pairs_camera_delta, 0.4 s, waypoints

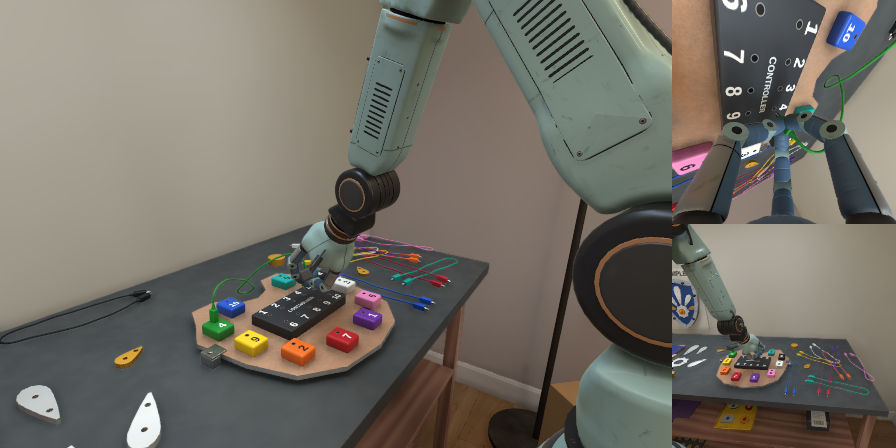R -55 104 748, -41 62 67, -49 -77 41, 3, tips 0 -7 144, 10 3 144, -10 3 144. Base. Camera 1143, 3 -96 -27

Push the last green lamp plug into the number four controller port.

position x=-3 y=+13 z=+9 rotation rx=+0.9 ry=-0.4 rz=+1.5 grip=+14 thumb thumb_x=+0 thumb_y=+11 thumb_z=-7 index index_x=-32 index_y=-8 index_z=-24 middle middle_x=+32 middle_y=-9 middle_z=-25 | base forward=+0 left=+0 turn_left=+0.0
